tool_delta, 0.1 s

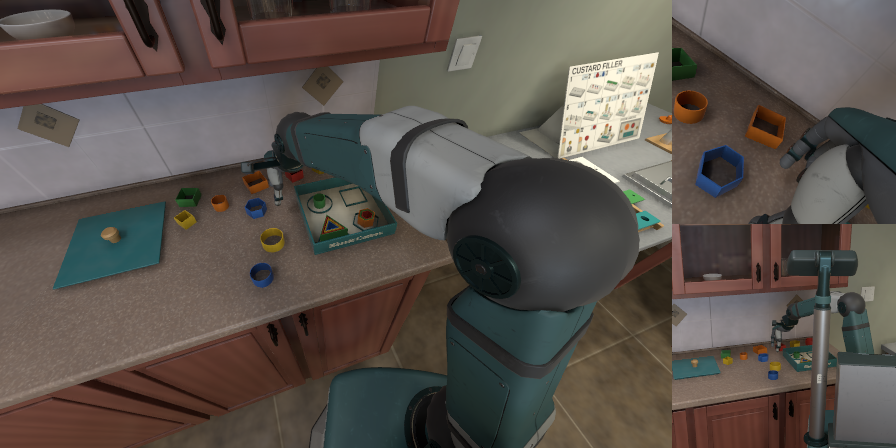R -148 446 484, -18 98 -7, -33 0 94, 36, tips 15 12 124, 15 81 126, 7 44 74. Base. Head 6 50. Camera 1426, 0 76 65, 100 0 0

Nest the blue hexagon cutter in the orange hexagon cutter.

R539507508500505498500t500500500i500500500m500500500 B500500500
